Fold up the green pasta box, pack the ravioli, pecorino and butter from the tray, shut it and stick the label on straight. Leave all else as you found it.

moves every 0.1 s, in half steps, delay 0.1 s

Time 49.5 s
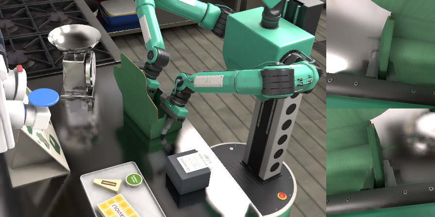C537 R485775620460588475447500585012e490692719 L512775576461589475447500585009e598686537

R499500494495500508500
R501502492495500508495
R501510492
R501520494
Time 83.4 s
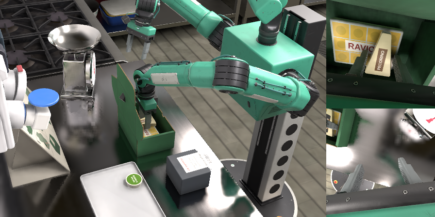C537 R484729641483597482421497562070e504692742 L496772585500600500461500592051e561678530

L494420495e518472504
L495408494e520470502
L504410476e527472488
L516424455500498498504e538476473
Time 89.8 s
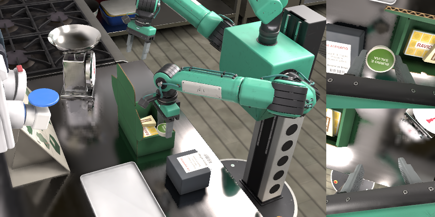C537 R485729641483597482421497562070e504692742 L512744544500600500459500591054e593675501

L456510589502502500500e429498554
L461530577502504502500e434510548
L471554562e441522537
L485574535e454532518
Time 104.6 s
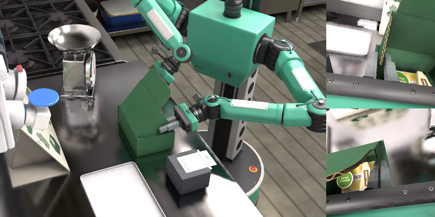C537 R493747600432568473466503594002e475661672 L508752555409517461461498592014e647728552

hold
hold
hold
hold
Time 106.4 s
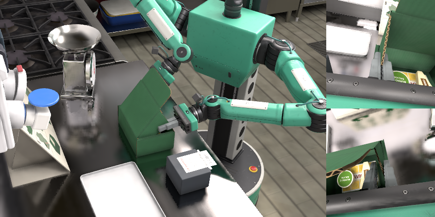C537 R493747600432567472465504594014e474661672 L508752555409518462461499592002e646728552

R539466517500502500505
R549454516497512494500
R547452512495522488505
R538456505493528483500
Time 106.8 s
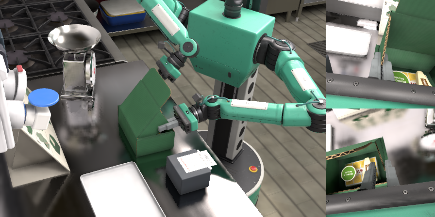C537 R500741602432568474469506595019e478658673 L508752555409518462461499592002e646728552

R528464500494530481505e514492495
R522470498494532481500
R520470498492532481506
R522468498492530481500
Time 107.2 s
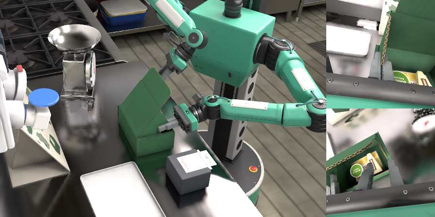C537 R507733602437576485492513599029e481655673 L508752555409517462461499592002e646728552

R520468498494530481505
R522468498494532481500
R522470498492532481506
R520470498492530481500
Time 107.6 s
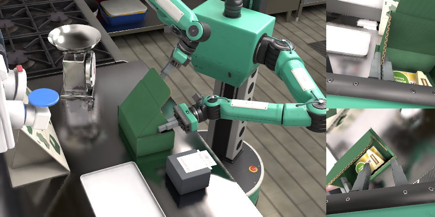C537 R512726601446584495517517597040e482655672 L508752555409517462461499592002e646728552

R518470496492530481504
R513472491494532481500e504498498
R505474486494532481504
R492478477491530483500
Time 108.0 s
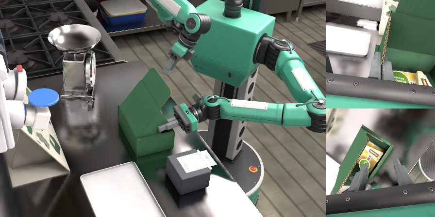C537 R516720600458591501542519589050e483654673 L508752555409517462461499592002e646728552

R477482468491530483504
R469484461494530481500
R467486459494530481504
R465486459492530481500
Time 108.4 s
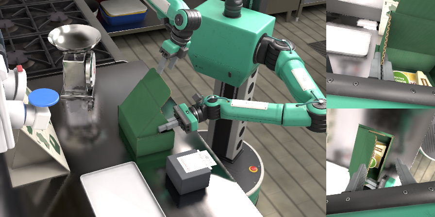C537 R512716592471596504564516576058e481657671 L508752555409517462461499592002e646728552

R465486459492532481503
R466486457492532481500
R468486457491530483504e496520482
R467488459491530483500e496518482
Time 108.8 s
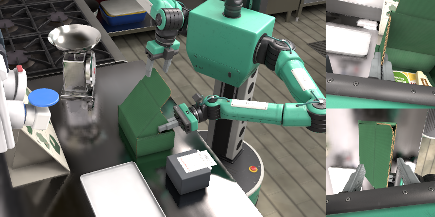C537 R505713582487599504581509557065e478662667 L508752555409517462461499592002e646728552

R469494463491528483500e494522479
R476518472495520488500
R489540485497512494500
R508540501
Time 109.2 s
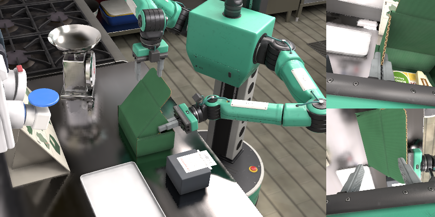C537 R499713574499600501592501540069e476666664 L508752555409517462461499592002e646728552

R521530512
R529528515500500498500
R527534512500500496500
R523544512503500492500
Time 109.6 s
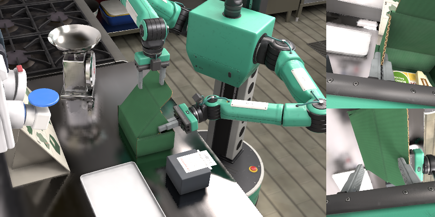C537 R502721575500600500593500538069e474668664 L508752555409517462461499592002e646728552

R515550509503500492500
R506554505503500492500
R498552502503500492500
R490546499503500492500e487526487
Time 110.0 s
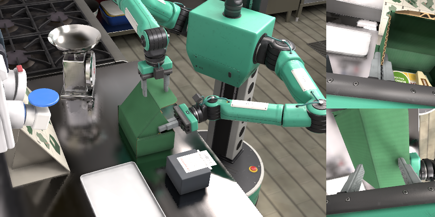C537 R506731576506600502592493538069e471672663 L508752555409517462461499592002e646728552

R484540497503500492511
R480532496505500486500
R480528496508500483500 L500498502500500500511
R486518497505500488500
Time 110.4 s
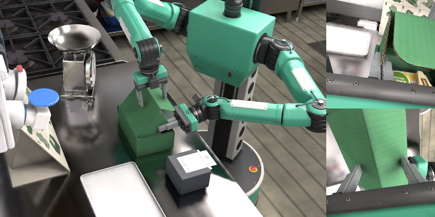C537 R504739575515599506591484537081e467678662 L508752554409517462461499592002e646728552

hold
R498504502
L506498505
L525494512
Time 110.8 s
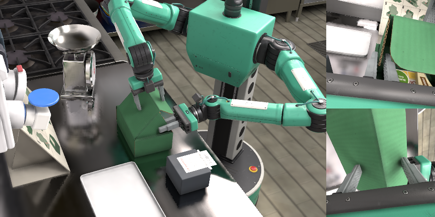C537 R502741575520598508590478537081e466681661 L508752555409517462461499592013e646728552

L544490520500502500503
L550488520500510496500
L545492514501520492496
L524496502501528488500
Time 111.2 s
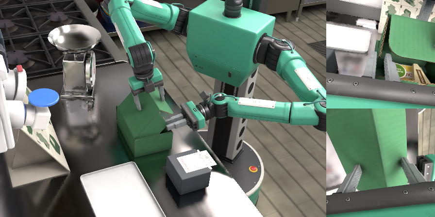C537 R502741575520598508590478537081e466681661 L516750558408519464464499593016e655727553

L505502492501532486500
L495502488501534486500
L493502485501534486500
L491500485499534486500
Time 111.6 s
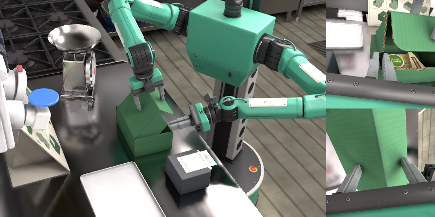C537 R502741575520598508590478537081e466681661 L519751556405527486486501599008e661716556

L489502485499534484492
L485504485501534484500
L479506486501532486500e427434510
L466514495499522490500e430474500
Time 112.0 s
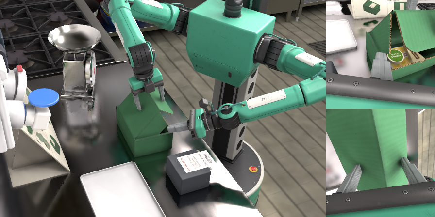C537 R502741575520598508590478537081e466681661 L517752553408537510511501599000e652695558

R498502502500500502494 L457522504499510494500e436500492
R498506502497500510500 L469526507500504498500e459518488
R500510504492500517494 L490528505e483524490
R504510504490500521500 L502520504e493518493
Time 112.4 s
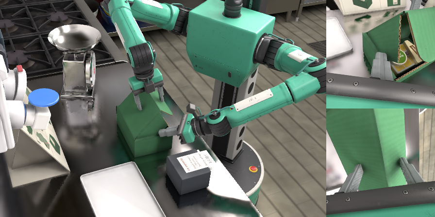C537 R502741575518598507591481537075e466681661 L509756552411542520522500598000e640692558

R504510504490500523490 Le492512495
R496514500490500525500
R494518499490500527490
R494516497489500529493
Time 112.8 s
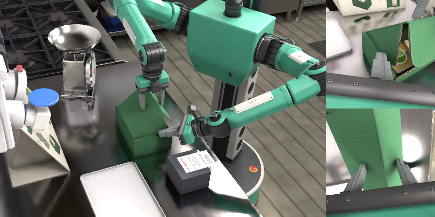C537 R503744575501600500593499538061e469675662 L510756552411540520522501597000e641694557

R494514499490500527490
R496512500492500521500
R496512500494500518500
hold
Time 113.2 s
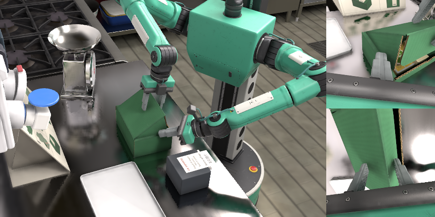C537 R503747575483598493591519537052e474670662 L510756552410540520522500597000e641695557

R496504502498500504509
hold
R496502500
hold
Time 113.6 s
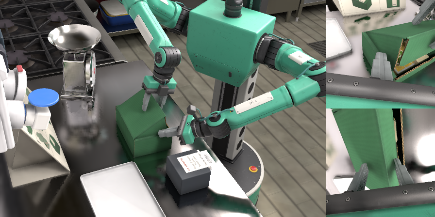C537 R503748575478597491590523537052e476669662 L509756552410540520522500597000e641695557

hold
hold
R488510497495500512500
R484518495492502521500e529484490
R490518497492502523500
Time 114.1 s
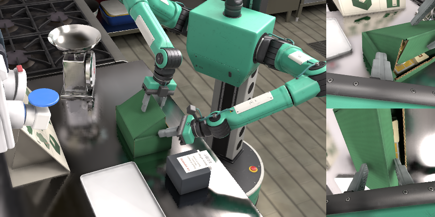C537 R502749575473596489589529536052e477669661 L509756552410540520522500597000e641695557

R496516502492500519503
R498512502495500512500
R500508502498500504504
R506506505503500494500
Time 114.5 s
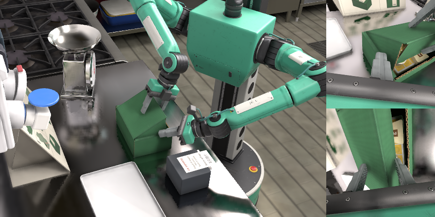C537 R502752574463592485585540534060e482665660 L510756552410540520522500597000e641695557

R511504507505500486507
R513506507508500483500
R513506507508500481505
R515504507508502479500
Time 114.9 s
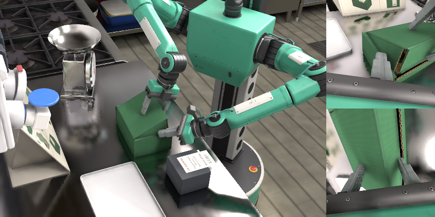C537 R504753576471595488588531536073e480667660 L509756552410540520522500597000e641695557

R515504509508500479506
R519508510510500477500
R521514510510500475500
R517520508508500479500
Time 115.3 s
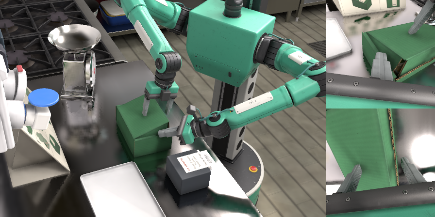C537 R507754577486599495592515537080e475672660 L509756552410540520522500597000e641695557

R510522505505500486500
R504524502503500492500
R502524502
R502516502
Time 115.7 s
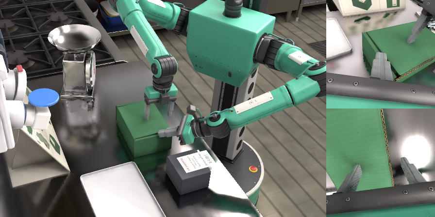C537 R509759578494600497593506537080e471677659 L509756552410540520522500597000e641695557

hold
hold
R500476502 L500492502
R497452506502496500496 L504466500497500494510
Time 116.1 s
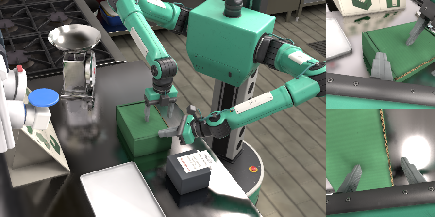C537 R509759578495600498593506537079e471677659 L510756552411540520522500597000e641695557

R487444515502484504500 L518442496486502499506
R482454527501472508496e496480522 L537438489476504504500
R479468528501466510500e494484522 L550456480467506505500
R478480526503466510497e488492519 L552476474465508505507
